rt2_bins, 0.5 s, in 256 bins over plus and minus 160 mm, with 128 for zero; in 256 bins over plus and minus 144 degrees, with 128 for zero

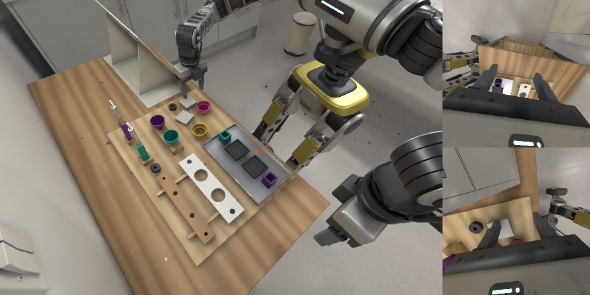R 413 -229 843, 0 0 -100, -98 -22 0, 68. L 386 393 1010, 0 -1 -100, 98 18 0, 76. Base. Camera 627 380 1398, -28 -49 -83, -89 46 3

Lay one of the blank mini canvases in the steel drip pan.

0 143 142 133 128 128 130 98 128 128 128 128 128 128 79 128 128 128
